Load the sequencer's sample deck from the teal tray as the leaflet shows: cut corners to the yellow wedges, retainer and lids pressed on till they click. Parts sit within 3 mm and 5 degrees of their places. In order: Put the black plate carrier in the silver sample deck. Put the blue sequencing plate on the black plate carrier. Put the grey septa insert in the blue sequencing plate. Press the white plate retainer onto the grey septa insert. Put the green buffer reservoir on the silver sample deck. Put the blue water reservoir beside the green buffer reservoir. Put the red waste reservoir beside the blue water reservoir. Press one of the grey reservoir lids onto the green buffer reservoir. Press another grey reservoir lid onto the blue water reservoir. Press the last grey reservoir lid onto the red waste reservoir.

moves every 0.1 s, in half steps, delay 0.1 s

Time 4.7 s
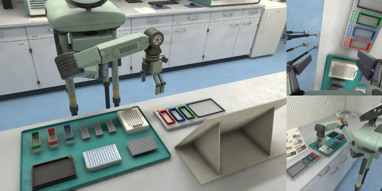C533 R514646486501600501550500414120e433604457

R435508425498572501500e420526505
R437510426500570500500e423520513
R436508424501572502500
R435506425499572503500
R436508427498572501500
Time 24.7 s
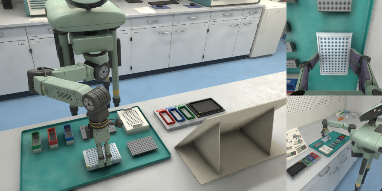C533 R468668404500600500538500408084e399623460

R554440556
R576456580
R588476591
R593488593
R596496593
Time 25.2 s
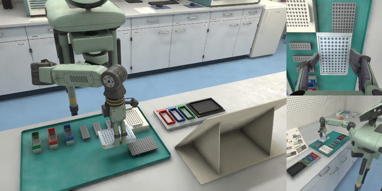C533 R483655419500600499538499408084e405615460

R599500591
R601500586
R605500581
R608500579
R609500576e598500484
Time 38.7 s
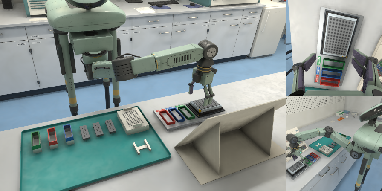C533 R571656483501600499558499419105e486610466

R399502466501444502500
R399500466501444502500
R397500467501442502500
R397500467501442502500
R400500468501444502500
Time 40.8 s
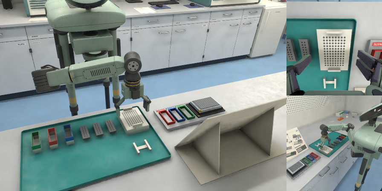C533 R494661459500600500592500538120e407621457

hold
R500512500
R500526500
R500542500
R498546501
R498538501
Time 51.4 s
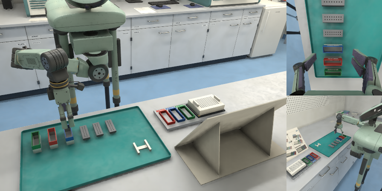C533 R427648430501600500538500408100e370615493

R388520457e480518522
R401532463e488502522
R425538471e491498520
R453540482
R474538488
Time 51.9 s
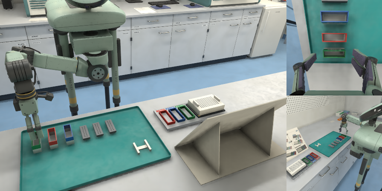C533 R402655421501600500538500408100e366616500

R490526495
R499512498
hold
hold
hold
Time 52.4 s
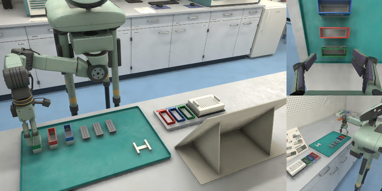C533 R400659420500600500538500408100e364619501

R501510502
R501520502
R500532500
R502536499
R500530500
R500518500
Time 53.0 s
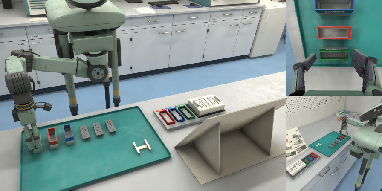C533 R400665420500600500538500408100e363622501

hold
hold
hold
R500500500500500500471
hold
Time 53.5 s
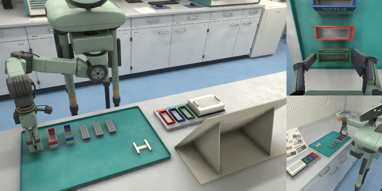C533 R400668420500600500538500408100e363623501

hold
hold
hold
hold
hold
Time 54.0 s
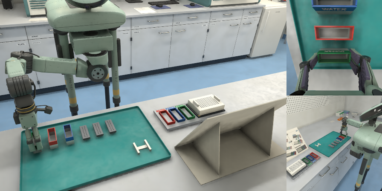C533 R400668420500600500538500408084e363623501

hold
hold
hold
R500488500
R503472501
R516450507
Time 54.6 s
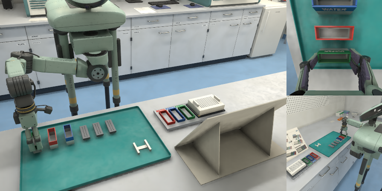C533 R400667420500600500538500408084e363623501

R536436513
R570438525
R598454533
R614472540
R622484544
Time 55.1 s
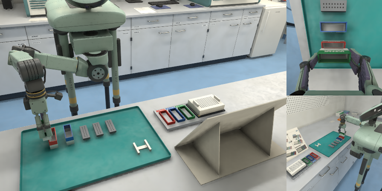C533 R413653425500600499538499408084e367615499

R625494545502500499500
R626500544e533500447
R626502544e538502441
R624502543e547486447
R624500543e556472451
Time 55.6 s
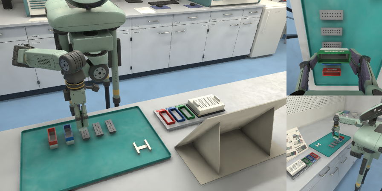C533 R446651436499600500538500408084e375610488

R624500543e563494435
R625500545e573500428
R622500541e580506429
R624500543e593506430
R626500544e601500439
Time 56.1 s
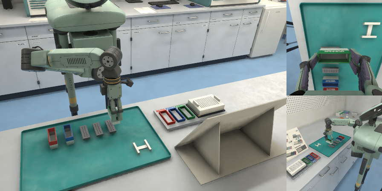C533 R478651447499600500538500408084e393607471

R625500542e609508441
R625500545e616504451
R621502543e614494467
R624500543e625506469
R624500543e626512476
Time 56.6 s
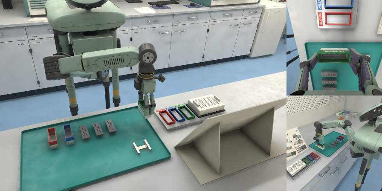C533 R511651458499600500538501408084e423607457

R625502542e625502493
R622500541e620492508
R620502541
R608508537
R590516531
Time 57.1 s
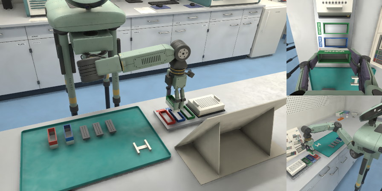C533 R544651470499600501538501408084e457607456

R562524520
R537528510
R518522503
R506512499
hold
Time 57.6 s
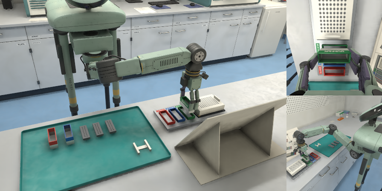C533 R559657475500600500538500408084e471610459

hold
hold
R500512500
R500524500
R500528500
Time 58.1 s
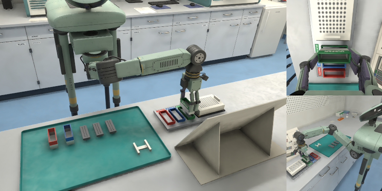C533 R559659475500600500538500408084e471610458

R500524500
R500520500
R499516498
R499510498
R500504500
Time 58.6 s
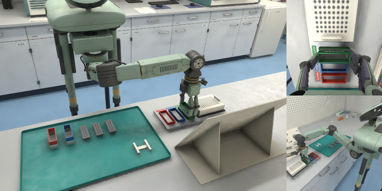C533 R559665475500600500538500408084e471613457

hold
hold
R500502500500500500514
hold
hold
hold
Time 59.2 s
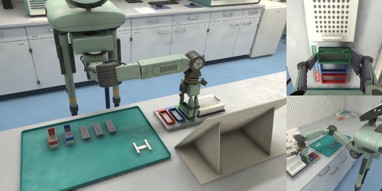C533 R559665475500600500538500408094e471613457

hold
hold
R500494500
R500484500
R491470496
R470462490
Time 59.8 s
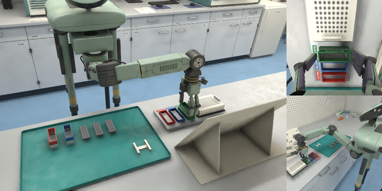C533 R559663475500600500538500408098e471613457

R441466480
R411480471
R392492463
R383498460
R380500459
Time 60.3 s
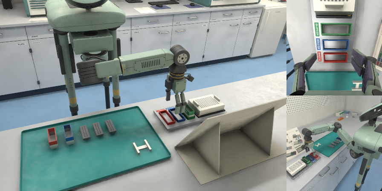C533 R539657468501600499538499408098e453609455

R380502459
R378502459
R378500459
R378500459
R380500459
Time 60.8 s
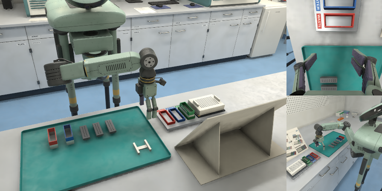C533 R507657458501600499538499408098e421613455

R380502459
R380502459e398516547
R380500459e402500561
R381500461e410506563
R380500459e417500571
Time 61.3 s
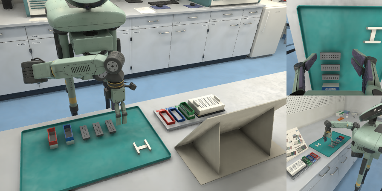C533 R475657447501600500538499408098e392618467

R382500458e427496572
R380500459e436502568
R380500459e445496570
R390502463e458490564
R403500469
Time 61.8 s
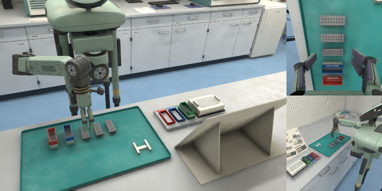C533 R444657437501600500538500408098e373619485

R426504476
R448512481
R469514489
R488510496
hold
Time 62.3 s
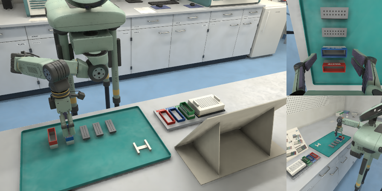C533 R429659432500600500538500408098e367621494

R500502500
hold
hold
R500510500
R500520500
R500530500
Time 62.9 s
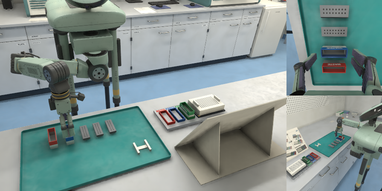C533 R429661432500600500538500408098e367622494

R500536500
R500530500
R500518500
R500508500
hold
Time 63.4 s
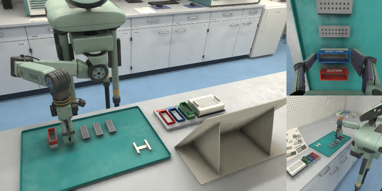C533 R429668432500600500538500408098e366625494

hold
R500500500500500500473
hold
hold
hold
hold
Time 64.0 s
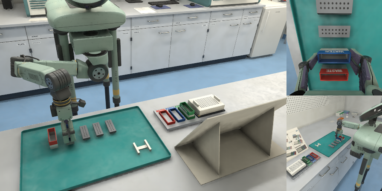C533 R429668432500600500538500408085e366625494

hold
hold
hold
hold
hold
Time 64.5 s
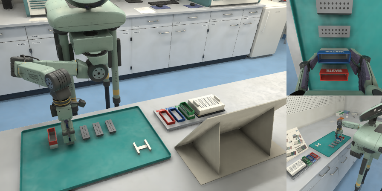C533 R429668432500600500538500408084e366625494

R500488500
R504476502
R519458507
R539448513
R573452523
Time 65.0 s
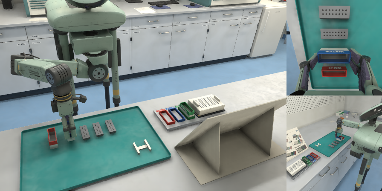C533 R431661433500600500538500408084e367623494

R600466532
R616482538
R618492537
R620498538
R621500540e571464448
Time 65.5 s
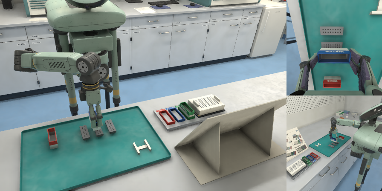C533 R459655442499600500538500408084e378613483

R619500539e577488438
R621500540e587500432
R621502540e594506432
R620500538e602508437
R621500540e608500447
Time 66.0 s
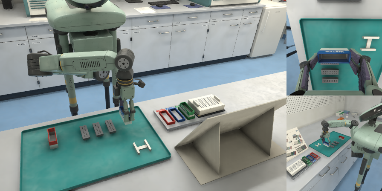C533 R490655452499600500538500408084e400609466

R621500540e614494460
R620500541e619510461
R619500539e620512470
R619502536
R615500537
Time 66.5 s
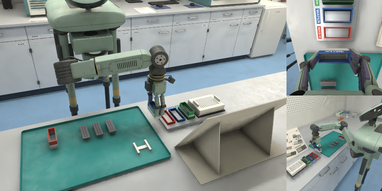C533 R522655462499600500538501408084e431610454

R601500534
R588502528
R564508519
R543512513
R522510505
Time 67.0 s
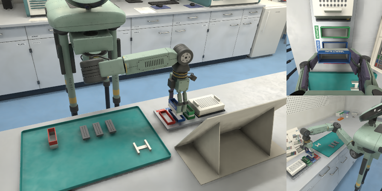C533 R545656469499600500538500408084e456609455

R507506500
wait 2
R500500500
hold
R500502500
R500514500
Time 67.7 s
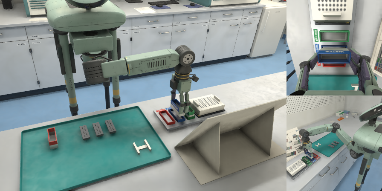C533 R547657470500600500538500408084e459609456

R500524500
R500528500
R499526498
R500522500
R500516500
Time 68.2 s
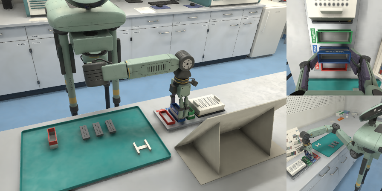C533 R547664470500600500538500408084e458612454

R500508500
hold
hold
R500504500500500500514
hold
hold
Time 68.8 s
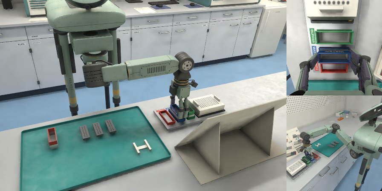C533 R547665470500600500538500408085e458612454

hold
hold
hold
R499492498
R500482500
R488470496
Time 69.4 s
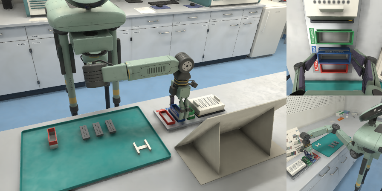C533 R547665470500600500538500408098e458612454

R470462490
R440466479
R410480469
R390494463
R381500461
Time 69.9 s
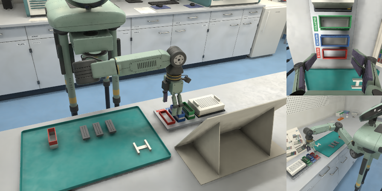C533 R535657466501600499538499408098e446609454

R380500459
R378500459
R378500459
R378502459
R378502459
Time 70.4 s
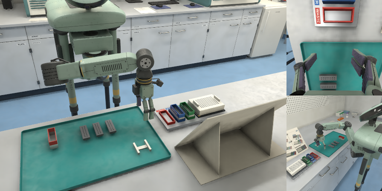C533 R504657455501600500538499408098e414614457

R380500459
R376500457e402502561
R380500459e412496567
R380500459e419502567
R380502459e428494573
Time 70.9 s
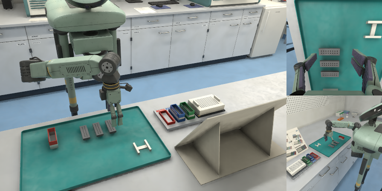C533 R471657445501600500538500408098e387618471

R378502459e436498571
R378500459e446496569
R380500459e456492565
R383498460e464500556
R390500463e470512542
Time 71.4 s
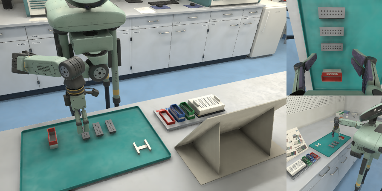C533 R439657434501600500538500408098e371618489

R403502466e478510533
R425504474e489488528
R443510481e494482525
R469512489
R486510492
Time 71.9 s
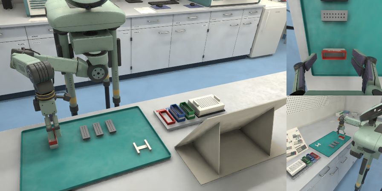C533 R416658427501600500538500408098e366618499

R497506499
R500502500
hold
hold
hold
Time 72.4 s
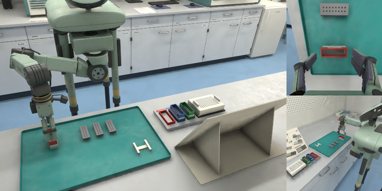C533 R414660426500600500538500408098e365618499

R501510502
R501520502
R498532501
R498534501
R500528500
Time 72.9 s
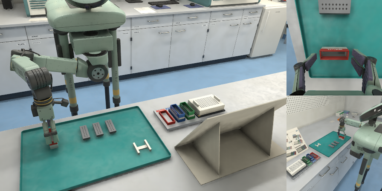C533 R414664426500600500538500408098e364620499

R500518500
R500508500
hold
hold
R500500500500500500473
hold
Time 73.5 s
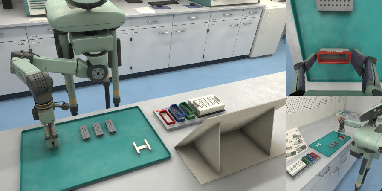C533 R414668426500600500538500408098e364622500

hold
hold
hold
hold
hold
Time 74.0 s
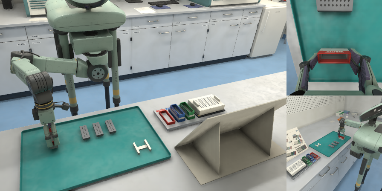C533 R414668426500600500538500408084e364622500

hold
hold
hold
R500490500
R503474501
R520456506
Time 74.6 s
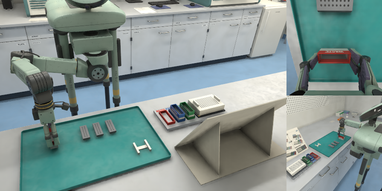C533 R414667426500600500538500408084e364622500

R542446514
R574454524
R603466533
R618484537
R622492541e541466460
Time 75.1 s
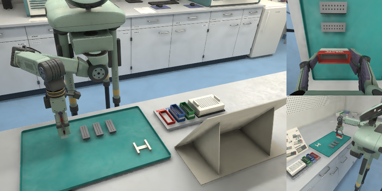C533 R429656431500600500538500408084e369614496

R622498541
R624500540e550496436
R624502540e559504428
R621502540e566496433
R621500540e575504427
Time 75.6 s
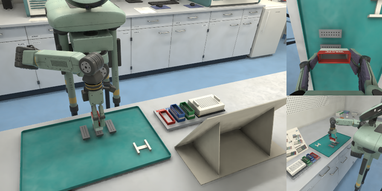C533 R461655441499600500538500408084e382609481

R622500541e584500431
R621500540e593510430
R624498540e604508435
R621500540
R620500538e612500456
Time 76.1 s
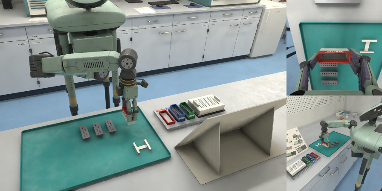C533 R493655452499600500538500408084e406609463

R621500540e618512459
R619502539e617506472
R604502534
R589500529
R568506521
